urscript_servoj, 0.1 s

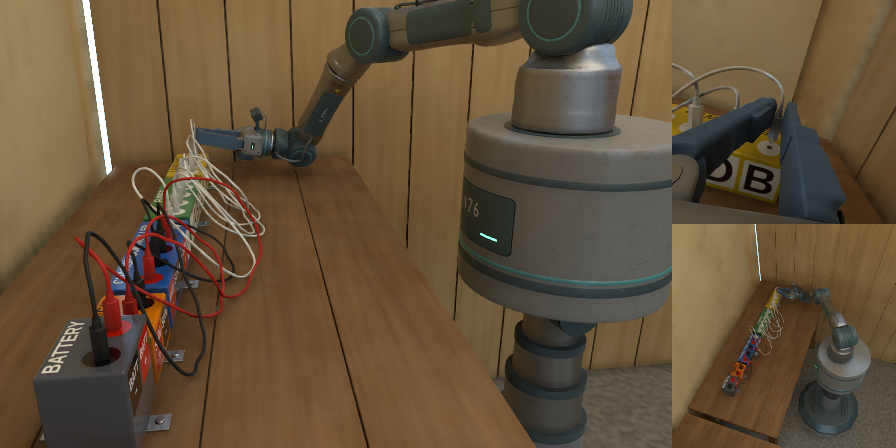R joints 68 91 50 118 81 35, 527 -651 888, 98 -10 17, -10 -100 -1, 11. Torso joints 229. Base. Camera 670 762 1160, -31 -89 -34, -95 33 0
servoj([1.1870, 1.5803, 0.8775, 2.0559, 1.4117, 0.6097])
rq_move(224)
set_torso([0.229])
set_base([0.000, 0.000, 0.0000])

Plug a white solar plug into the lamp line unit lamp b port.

servoj([1.1873, 1.6042, 0.8524, 2.0566, 1.4101, 0.6107])
rq_move(254)
set_base([0.000, 0.000, -0.0001])
